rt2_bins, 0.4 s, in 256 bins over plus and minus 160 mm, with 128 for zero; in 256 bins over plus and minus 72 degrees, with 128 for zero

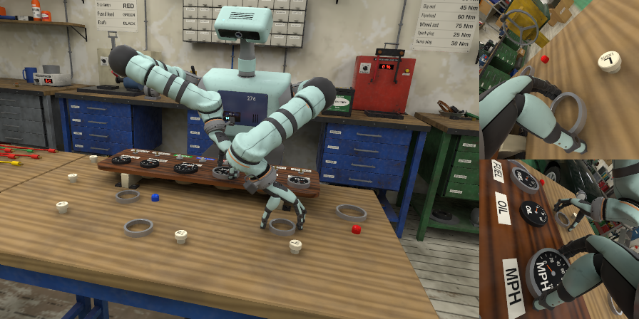R 432 18 72, -1 2 -100, 77 63 0, 74, tips 12 -3 105, 20 84 106, 5 84 105. L 599 201 12, 0 0 -100, 32 -95 0, 78, tips 13 6 104, 20 -84 105, 6 -85 105. Base. Camera 1295 215 390, -94 -17 -30, -20 98 6

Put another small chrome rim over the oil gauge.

0 128 128 128 128 128 128 8 128 115 126 129 136 126 127 135 128 128 128 128 128 128 128 114 128 123 128 127 132 128 128 132 128 128 128 128
